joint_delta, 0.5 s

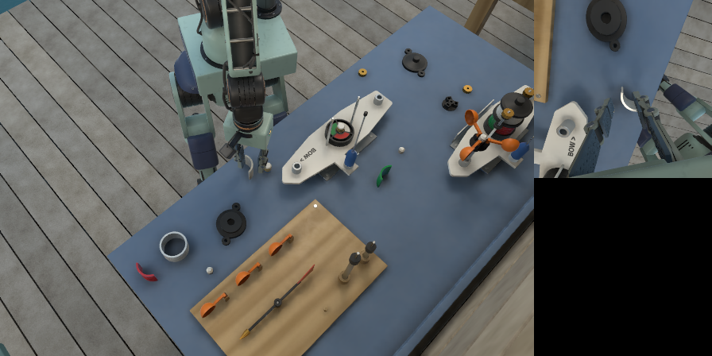R joints 0 13 -8 141 5 26 23, 324 -34 65, 0 1 -100, -56 -83 0, 38. Torso joints 378. Base. Camera 852 -168 1004, -45 15 -88, 31 95 0

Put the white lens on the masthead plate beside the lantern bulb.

R505523506501508476489481
